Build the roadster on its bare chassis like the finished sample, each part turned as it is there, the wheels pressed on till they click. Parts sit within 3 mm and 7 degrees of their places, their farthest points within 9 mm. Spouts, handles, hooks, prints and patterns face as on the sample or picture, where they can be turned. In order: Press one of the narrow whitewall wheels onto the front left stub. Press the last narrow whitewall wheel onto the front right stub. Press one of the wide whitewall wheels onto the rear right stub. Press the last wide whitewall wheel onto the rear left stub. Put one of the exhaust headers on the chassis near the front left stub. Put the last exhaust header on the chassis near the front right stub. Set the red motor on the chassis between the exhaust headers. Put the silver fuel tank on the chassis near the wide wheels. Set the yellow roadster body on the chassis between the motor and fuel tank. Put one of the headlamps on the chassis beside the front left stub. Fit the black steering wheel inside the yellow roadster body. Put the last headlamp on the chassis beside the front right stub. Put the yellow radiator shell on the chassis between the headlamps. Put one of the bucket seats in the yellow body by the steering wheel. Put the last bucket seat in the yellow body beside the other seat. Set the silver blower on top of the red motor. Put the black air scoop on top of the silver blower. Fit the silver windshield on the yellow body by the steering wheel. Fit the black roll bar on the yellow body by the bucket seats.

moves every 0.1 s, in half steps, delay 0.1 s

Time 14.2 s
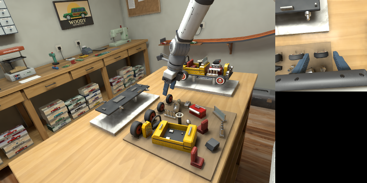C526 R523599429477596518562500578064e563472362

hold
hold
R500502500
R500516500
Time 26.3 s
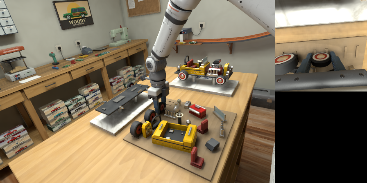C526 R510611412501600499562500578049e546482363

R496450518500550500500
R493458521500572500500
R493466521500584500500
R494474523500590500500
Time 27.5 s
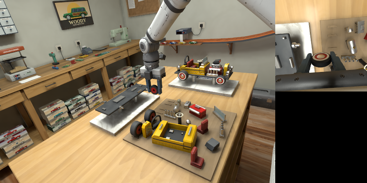C526 R506594426501600499574499432049e548481363

R493494526500592500500
R492498524500592500500
R494502523500592500500
R493506521500592500500
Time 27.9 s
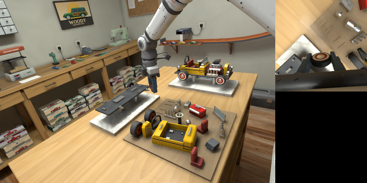C526 R504593431501600499516499401049e547484366

R494510523500590500500
R494516523500582500500
R495522521500568500500
R496530513500542500500
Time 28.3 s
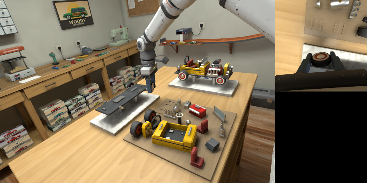C526 R503595436501600499454499411049e546488369

R497534508500520500500
R500522504
R501508502
hold
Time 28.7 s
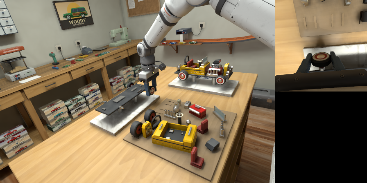C526 R502601438501600499437499422049e545493372

hold
R493498504502502499500
R488498508
R487498509
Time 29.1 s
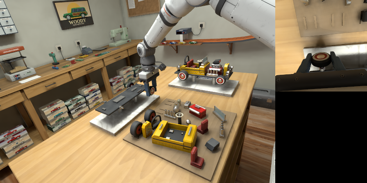C526 R502601438501600499437500422049e545493372

R489500510
R491500509
R490502507
R490504507
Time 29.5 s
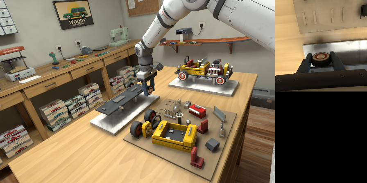C526 R500601440501600500437500423049e543496373

R487506509
hold
R487506509
hold
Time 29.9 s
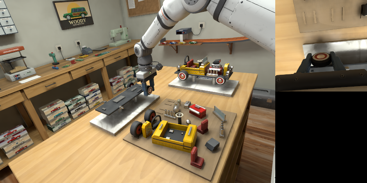C526 R500601440502600499437500423049e543497374

hold
R495502503
R503500496
hold
R504500496
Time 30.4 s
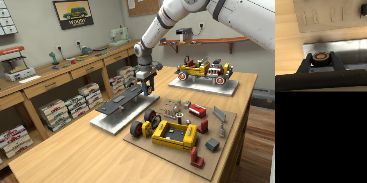C526 R500601440501600499437500423049e543496373

hold
hold
R501500497500500500510
R500500500500500500509
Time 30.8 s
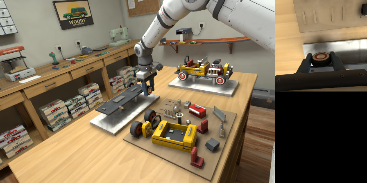C526 R500601440501600500437500423049e543495373

hold
hold
hold
hold
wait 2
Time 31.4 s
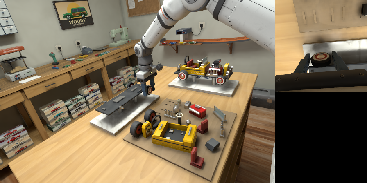C526 R500601440501600500437500423058e543496373

R500482500
R501460497
R500438496
R499426489
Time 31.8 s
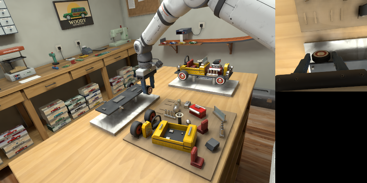C526 R500596440501600500437500423058e544494372

R497422463500500504500
R495430433502500508516
R493458403502500513500
R492490386503498514500
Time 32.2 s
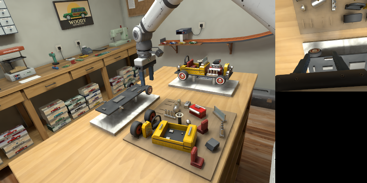C526 R499582431497600501437499423065e547482364

R493520380503498514500
R494536382503500514500
R496552394502500513500
R496560412501500511500
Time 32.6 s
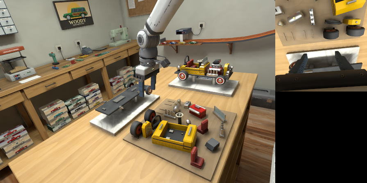C526 R497586406486599504438494422074e551469350

R496554444499500507500
R498540470500500504500
R499522489
R501508497
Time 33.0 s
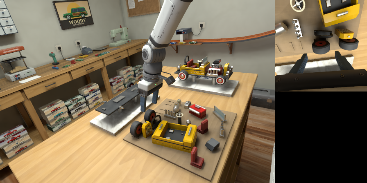C526 R497596395482598504438492422074e549469347

hold
hold
R499520498
R498540496
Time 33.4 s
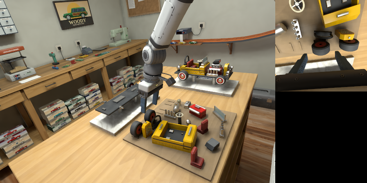C526 R497597395482598504438492422074e549469348

R496556497
R496558497
R498548496
R501530497
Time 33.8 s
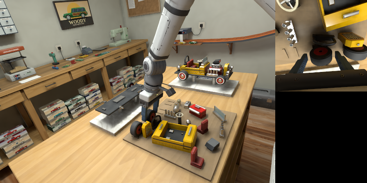C526 R496608394482598504438491422074e544474352

R500512500
R500504500
hold
R500500500500500500460
R500498500500500500460
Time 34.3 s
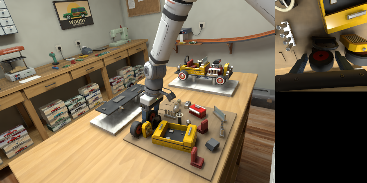C526 R496611394482598504438491422074e542477354

R500498500500500500460
R500498500500500500460
R502500499500500500460
R502500499500500500490
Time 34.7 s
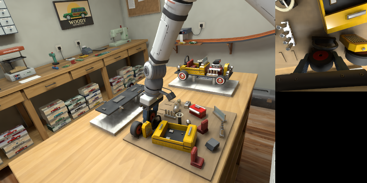C526 R496611394482598504438491422059e542476353

R502500499500500500490
R500500500500500500490
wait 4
R498482501502496499500
R494466501501488497500
R487458500504466494500
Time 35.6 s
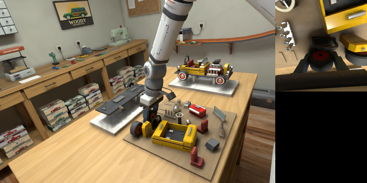C526 R496610394482598504439492421059e543476353

R482460500507444492500
R479466502510426488500
R479472502510418488500
R481480503507414487500
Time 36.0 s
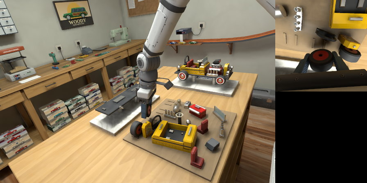C526 R493602395486599503471498404059e543473350

R481482503505412488500
R479484502505412488500
R479484502504412489500
R477488503502412490500
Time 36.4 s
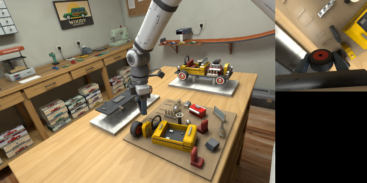C526 R488598395494600501533503406059e540475349

R477490503500412491500
R476492501497412490500
R477490503497412490500
R479494502496412491500
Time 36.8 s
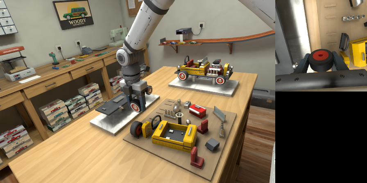C526 R483596396502600499583498444059e536478349

R479496502494412492500
R479498502491412491500
R479500502489412492500
R479502502487412493500
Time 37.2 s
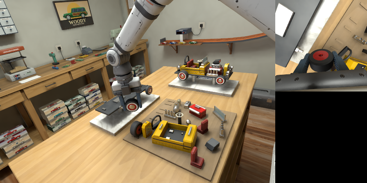C526 R479595397509600497599491504059e532482350

R480504501487414493500
R481508503487422493500
R481512503488434495500
R485520501490456498500
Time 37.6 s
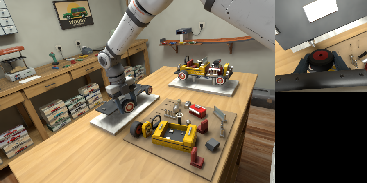C526 R475596397517598496579489561059e527488351

R491524500496476500500
R496516500498490501500
hold
R500498500500500500500
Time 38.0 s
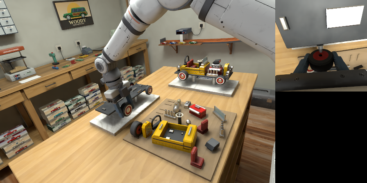C526 R472600397519598495563492577059e524493352

hold
hold
R496498504
R492498511
R489500514
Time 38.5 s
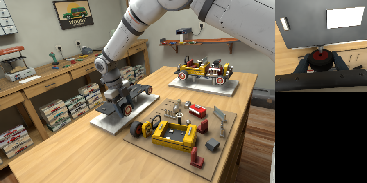C526 R472600398519598495563492577059e523494353

R487500513502500499500
R488500511
R488500508
R488502508
